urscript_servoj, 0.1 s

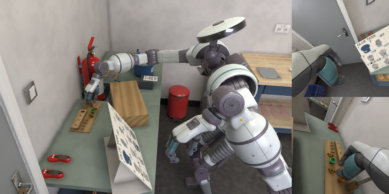R joints 93 45 -64 85 88 -53 -23, 858 -182 68, 6 10 -99, 60 79 12, 4, tips 21 41 153, 24 76 155, 9 54 93. L joints 6 68 73 127 79 -108 26, 417 593 383, 0 0 -100, -97 -26 0, 40, tips 21 -27 153, 30 -88 155, 6 -88 154. Torso joints 400. Base. Camera 605 1150 1006, -7 -83 -56, -100 7 3
servoj([1.6269, 0.7902, -1.1120, 1.4749, 1.5273, -0.9335, -0.4088]) # right
rq_move(247) # right
set_thumb([0.021, 0.041, 0.153]) # right
set_index([0.024, 0.076, 0.155]) # right
set_middle([0.009, 0.054, 0.093]) # right
servoj([0.1090, 1.1908, 1.2780, 2.2110, 1.3802, -1.8818, 0.4462]) # left
rq_move(169) # left
set_thumb([0.021, -0.027, 0.153]) # left
set_index([0.030, -0.088, 0.155]) # left
set_middle([0.006, -0.088, 0.154]) # left
set_torso([0.400])
set_base([0.000, 0.000, 0.0000])

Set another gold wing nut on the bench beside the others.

servoj([1.6188, 0.7775, -1.1293, 1.4482, 1.5408, -0.9222, -0.4362]) # right
servoj([0.1098, 1.1921, 1.2793, 2.2101, 1.3814, -1.8827, 0.4463]) # left
rq_move(168) # left
set_torso([0.399])
